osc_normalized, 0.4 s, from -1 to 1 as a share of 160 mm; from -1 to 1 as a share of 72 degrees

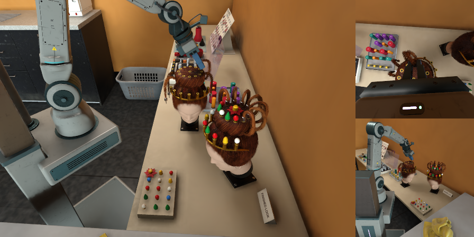R 485 -282 300, 38 -33 -87, -66 -75 0, 11. Base. Camera -176 -779 674, 57 55 -61, 68 -74 -2

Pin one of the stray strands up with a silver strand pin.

[0.001, 0.005, -0.090, 0.000, 0.000, 0.000, 1.00, 0.000, 0.000, 0.000]
